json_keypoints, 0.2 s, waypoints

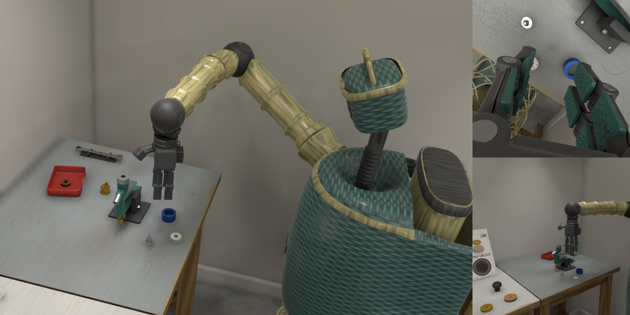R 569 -6 162, 1 -1 -100, 36 -93 1, 46. Camera 244 1119 1033, 10 -84 -54, -97 -20 13
{"arm": {"points": [568.5, -4.9, 282.3, 557.4, 24.5, 162.0, 581.1, -36.6, 162.7]}}

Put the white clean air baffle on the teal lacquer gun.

{"arm": {"points": [539.1, 4.4, 235.1, 527.1, 34.1, 114.9, 551.1, -27.0, 115.4]}}
